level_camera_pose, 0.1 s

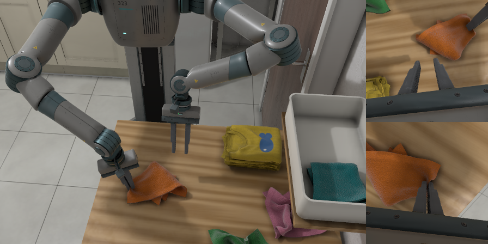R -203 1153 751, 17 99 4, -96 17 -24, 4. L -21 1064 844, -4 93 -37, -99 1 13, 34. Base. Camera 1184, -1 74 68, 100 1 0
R449788438517599504404517476004 L495766461496593463401501513034 B500500500

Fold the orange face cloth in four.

R441789438523597503403523489001 L502763458497596472402503521037
